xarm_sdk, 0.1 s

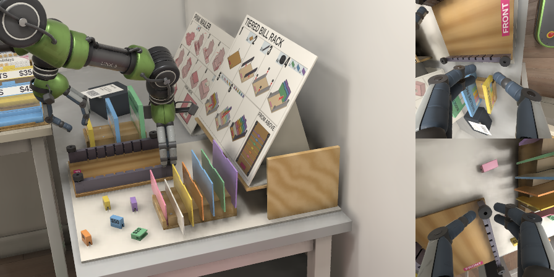R 610 -44 63, -3 -22 -97, -14 -96 22, 31, tips 0 -24 145, 12 24 146, -12 24 146. L 413 130 124, 42 1 -91, -88 24 -40, 30, tips 0 24 145, 12 -23 146, -12 -24 147. Base. Camera 352 -1324 691, 25 88 -41, 95 -29 -5
right.set_servo_cartesian([609.7, -44.0, 63.0, 167.1, -0.1, -8.2])
right.set_gripper_position(211)
right.move_thumb(0.0, -24.4, 144.9)
right.move_index(11.5, 24.0, 146.2)
right.move_middle(-11.5, 23.8, 146.1)
left.set_servo_cartesian([412.8, 129.5, 123.8, -156.2, 6.3, -102.2])
left.set_gripper_position(204)
left.move_thumb(0.0, 24.0, 145.0)
left.move_index(11.5, -23.1, 146.2)
left.move_middle(-11.5, -23.7, 146.6)
base.move(0.0, 0.0, 0.0)

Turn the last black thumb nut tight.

right.set_servo_cartesian([610.8, -44.2, 62.6, 167.1, -0.1, -8.2])
right.move_thumb(0.0, -24.6, 144.8)
right.move_index(11.5, 24.2, 146.3)
right.move_middle(-11.5, 23.7, 146.1)
left.set_servo_cartesian([442.4, 129.1, 120.6, -150.7, 8.9, -79.0])
left.set_gripper_position(208)
left.move_thumb(0.0, 23.7, 144.9)
left.move_index(11.5, -23.3, 146.1)
left.move_middle(-11.5, -23.8, 146.1)
base.move(0.2, -0.1, 0.0)
